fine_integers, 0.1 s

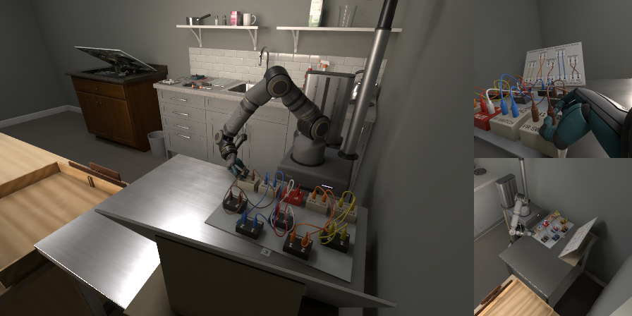R 368 -155 141, 11 83 -55, 98 1 20, 0, tips 20 30 89, 16 48 91, 5 38 53. Base. Camera 1019 142 621, -78 -40 -49, -47 89 1
36793,-15497,14059,-15823,-17752,-10547,0,1989,3040,8934,1582,4796,9135,550,3792,5254,0,0,0

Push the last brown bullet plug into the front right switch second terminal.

36747,-15471,13980,-15849,-17684,-10507,38,1907,2991,8935,1566,4797,9138,551,3745,5268,3,0,0
